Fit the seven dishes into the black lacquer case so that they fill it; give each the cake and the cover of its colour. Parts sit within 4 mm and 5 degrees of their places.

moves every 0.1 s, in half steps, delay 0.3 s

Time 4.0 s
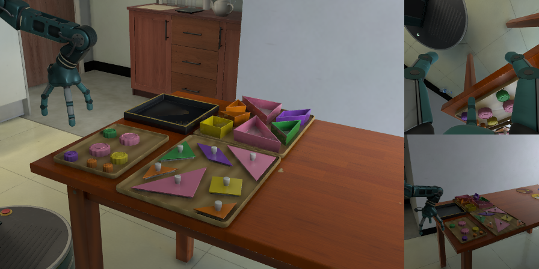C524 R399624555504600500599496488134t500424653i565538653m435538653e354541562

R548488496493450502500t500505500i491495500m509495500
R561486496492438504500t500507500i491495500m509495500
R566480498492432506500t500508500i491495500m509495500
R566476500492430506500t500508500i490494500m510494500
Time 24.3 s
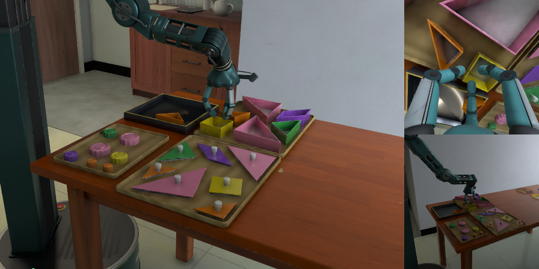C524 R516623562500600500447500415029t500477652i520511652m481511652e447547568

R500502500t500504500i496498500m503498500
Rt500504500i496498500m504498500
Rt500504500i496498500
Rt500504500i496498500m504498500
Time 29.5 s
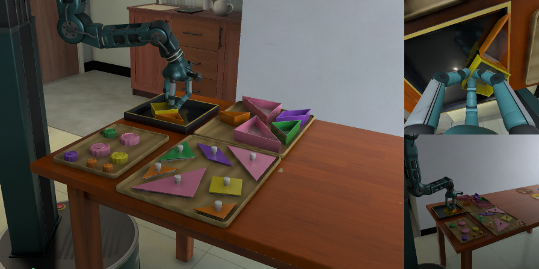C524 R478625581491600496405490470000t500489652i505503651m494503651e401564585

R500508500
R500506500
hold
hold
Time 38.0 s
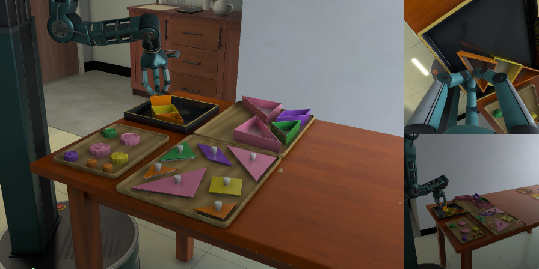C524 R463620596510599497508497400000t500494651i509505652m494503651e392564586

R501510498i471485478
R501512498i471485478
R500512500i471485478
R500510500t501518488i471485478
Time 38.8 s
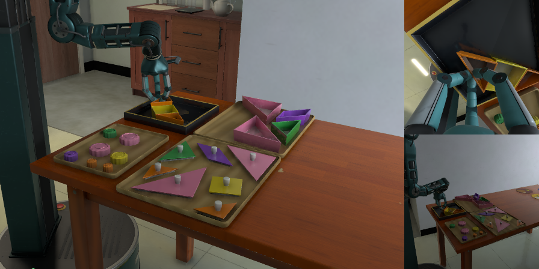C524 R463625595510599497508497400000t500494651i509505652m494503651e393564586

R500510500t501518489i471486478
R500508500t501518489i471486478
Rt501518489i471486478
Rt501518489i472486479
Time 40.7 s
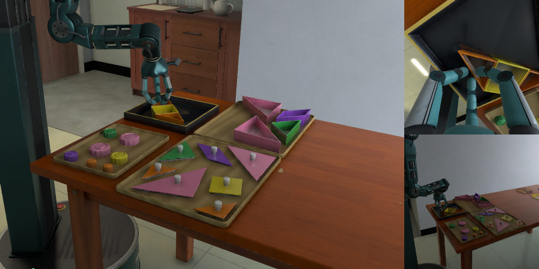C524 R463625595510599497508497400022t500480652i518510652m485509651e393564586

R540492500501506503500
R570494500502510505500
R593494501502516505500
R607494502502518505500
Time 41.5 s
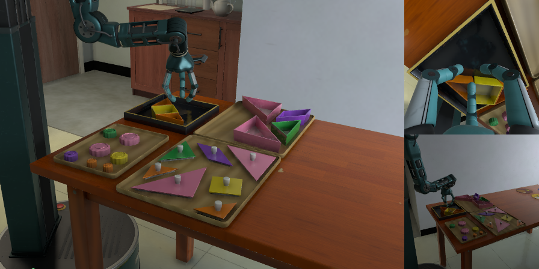C524 R486621595505600498494499400040t500472653i524514653m476514652e413563584

R570494502501512503500
R540498500501506503500
R520498499
R506500500501502498500
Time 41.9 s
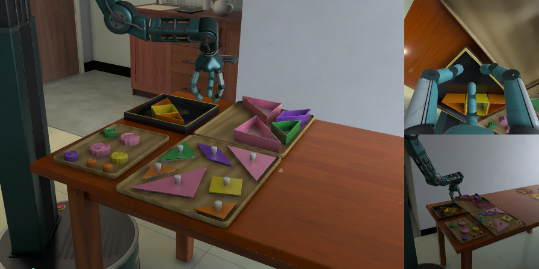C524 R508619595500600500482500402040t500472653i524514653m476514652e437555582

R502500501
hold
hold
hold
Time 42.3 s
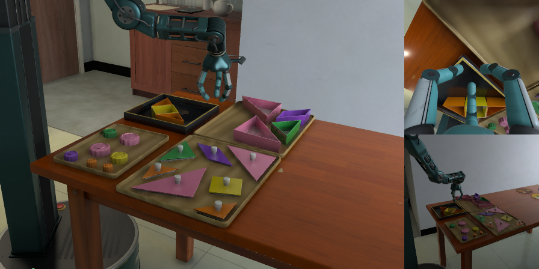C524 R512619595500600500479500402040t500472653i524514653m476514652e443551582

hold
B501500500
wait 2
B502500500
B503500500
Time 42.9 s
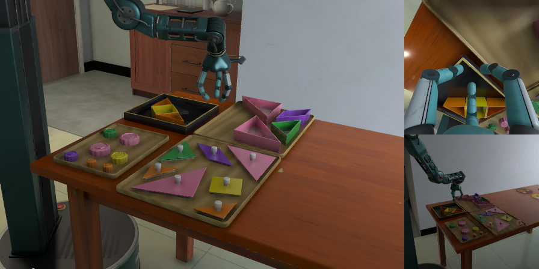C524 R512619595500600500479500402040t500472653i524514653m476514652e443552582

B504500500
B504500500
B505500500
B506500500
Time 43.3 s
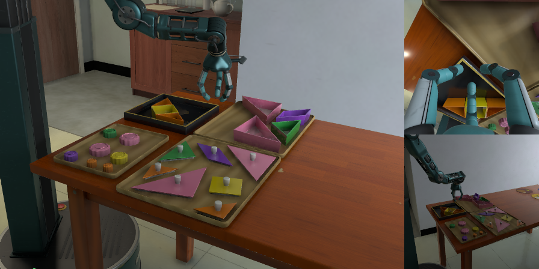C524 R513619595500600500479500402040t500472653i524514653m476514652e444552582

B507500500
B507500500
B508500499
B509500499
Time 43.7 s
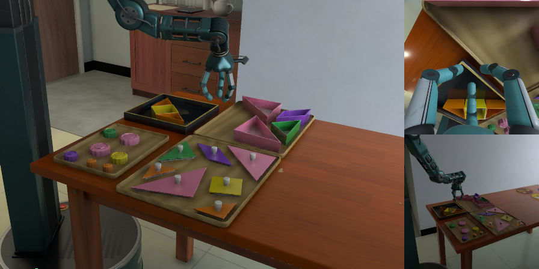C524 R515619595500600500479500402040t500472653i524514653m476514652e446552582

B509500500
B509500500
B510500500
B511500500
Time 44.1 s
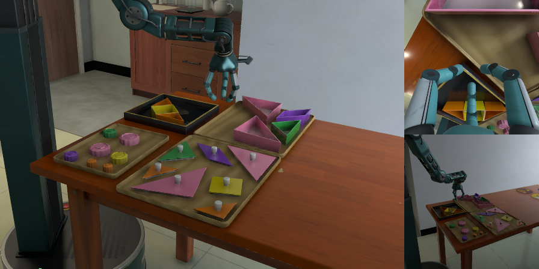C524 R518619595500600500479500402040t500472653i524514653m476514652e450552582

B511500500
B511500500
B511500499
B511500499
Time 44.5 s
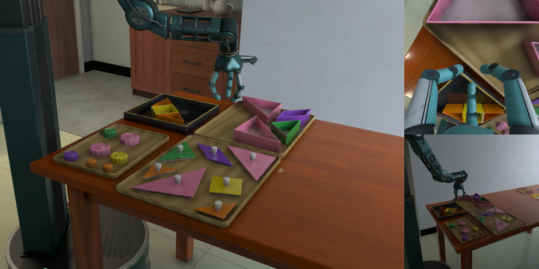C524 R522619596500600500479500402040t500472653i524514653m476514652e454552583

B510500500
B510500500
B510500500
B510500500
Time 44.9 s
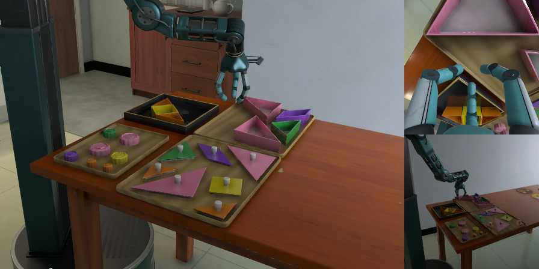C524 R527619596500600500479500402040t500472653i524514653m476514652e459552583

B510500500
B509500500
B509500499
B508500499
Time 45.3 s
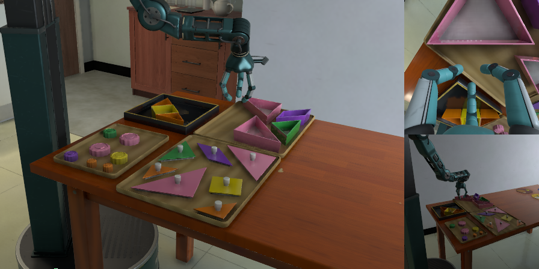C524 R532619596500600500479500402040t500472653i524514653m476514652e463552583

B507500500
B506500500
B506500500
B505500500
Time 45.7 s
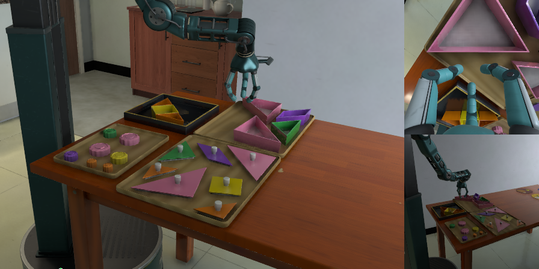C524 R536619596500600500479500402040t500472653i524514653m476514652e467552583

B504500500
hold
B502500500
hold
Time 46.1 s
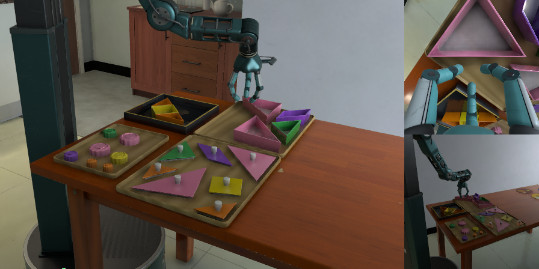C524 R538619596500600500479500402040t500472653i524514653m476514652e469552584

hold
hold
hold
hold
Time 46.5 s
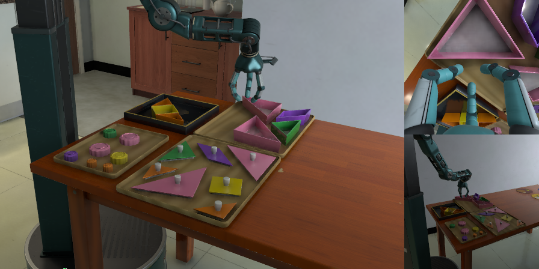C524 R539619596500600500479500402040t500472653i524514653m476514652e470552584

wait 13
R506500500
R513500500
R525498501
R533500501
R532500501
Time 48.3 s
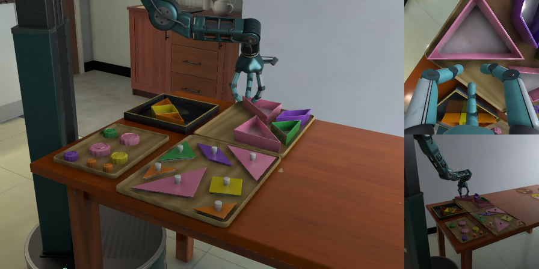C524 R540619596500600500479500402040t500472653i524514653m476514652e471551584

R519500500
R508498501
hold
hold
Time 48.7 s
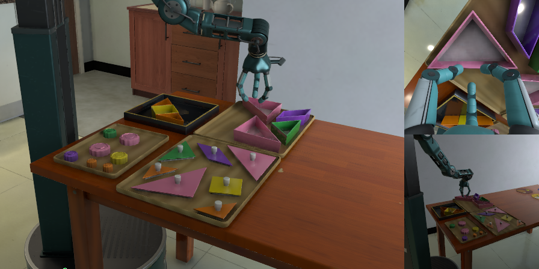C524 R546619597500600500479500402040t500472653i524514653m476514652e477546583

hold
R501504498t500504500i497498500m502499501
R501508498t500506500i495497500m504498501
R500516500t500506500m504498500
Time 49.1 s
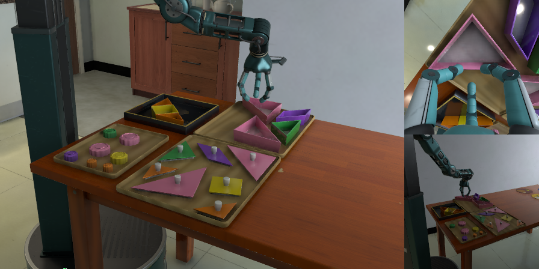C524 R546619597500600500479500402040t500472653i524514653m476514652e479545583

R500524500t500506500i495497500m505497500
R500530500499500502500t500506500i495497500m505497500
R500528500t500506500i495497500m505497500
R500520500t500506500i495497500m505497500
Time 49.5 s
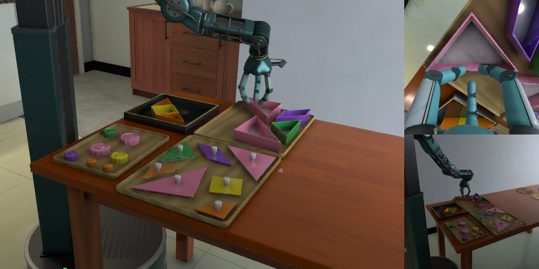C524 R546622597500600500479500402030t500478653i520512653m479512653e479545583

R500512500t500506500i495497500m505497500
Rt500501500i495497500m505497500
Ri495497499m505497499
Ri495497499m506497499
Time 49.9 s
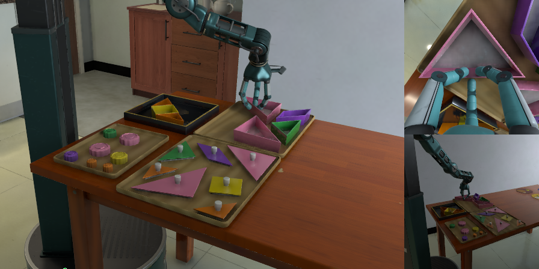C524 R546627596499600500479500402017t500485653i515508653m484509653e483542583

Ri495497500m505497500
Ri495497500m502499500
Ri495497499m500500499
Rt500506498i493496496m507496496
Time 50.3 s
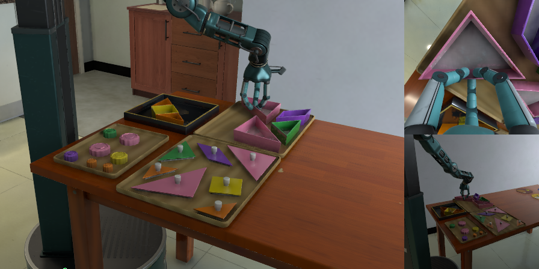C524 R546627596499600500479500402009t500485653i510506653m490506653e483541583

Rt500514493i483490488m518490489
Rt500521488i475486479m527484480
Rt500518488i474485478m528484478
hold
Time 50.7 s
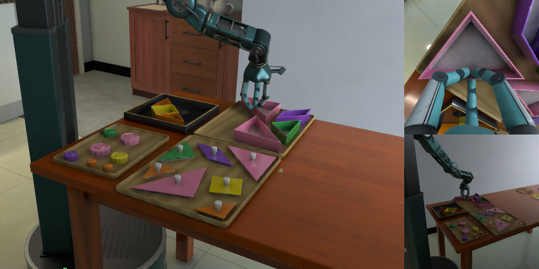C524 R546627596499600500479500402004t500488652i507504653m490506653e483541583

Rt500515490
hold
R502498501
hold
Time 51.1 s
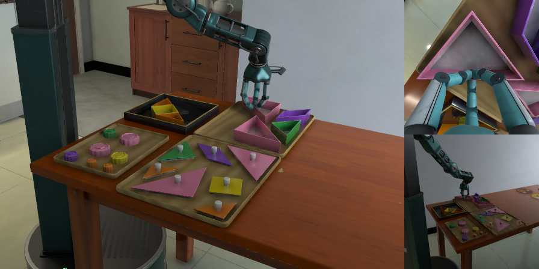C524 R546627596499600500479500402000t500493649i506503652m491505652e483542583

hold
hold
R500490500
R500478500
R500464500
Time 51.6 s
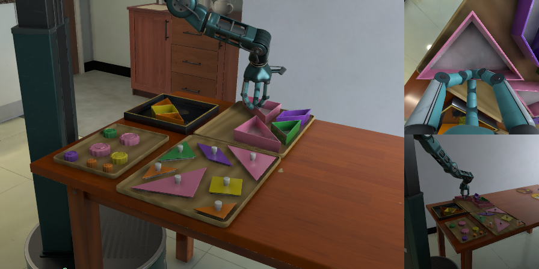C524 R547627597499600500479500402000t500493649i506503652m491505652e484541583

R498452499
R498450499501498498500
R497460501501492498500
R497476503501476498500
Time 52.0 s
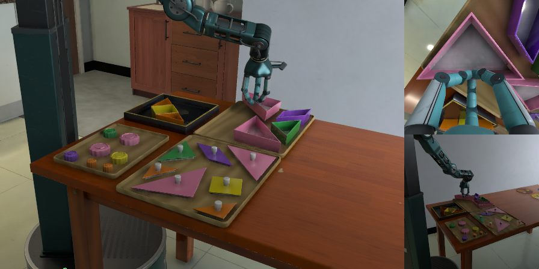C524 R547623597499600500479500402000t500493649i506503651m491505652e481544583

R496490505499458497500
R495496507499442496500
R492496510501430496500
R490496509499426496500
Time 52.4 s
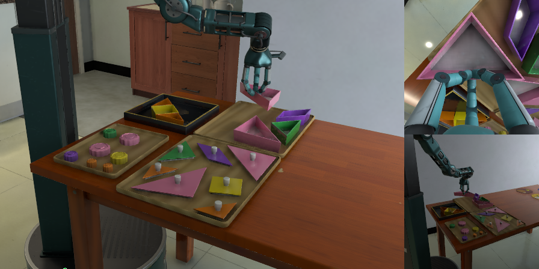C524 R546614597501600500491500400000t500493649i506503651m491505652e479545583

R490496509500424494500
R490498509499424496500
R492498510498424495500
R492496512498426495500
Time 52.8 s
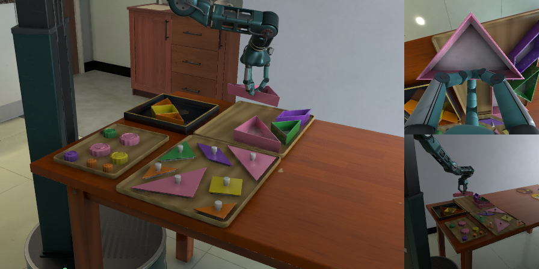C524 R544614599504600501542499409000t500493649i506503651m491505652e485540584

R492496510496426494500
R490498509496424494500
R490498511495424496500
R490500511494426498500
